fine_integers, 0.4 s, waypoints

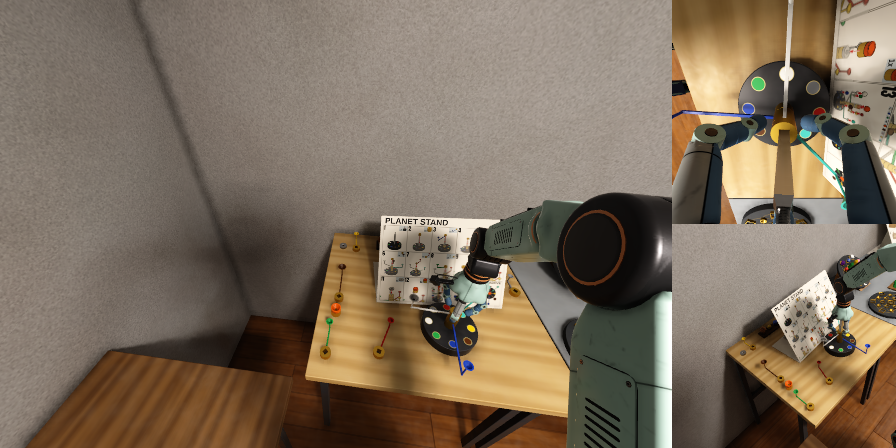R 502 -73 110, 0 1 -100, 86 -52 -1, 45, tips 0 -31 146, 26 15 146, -27 15 147. Base. Camera 58 221 733, 79 10 -61, 12 -99 0
50204,-7326,10971,-27226,-15400,-39,4501,0,-3076,14639,2604,1541,14629,-2657,1494,14652,0,0,0

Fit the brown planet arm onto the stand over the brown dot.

50767,-6496,22461,-26210,-17054,42,4558,0,-3092,14637,2612,1542,14641,-2708,1498,14655,-15,-3,0
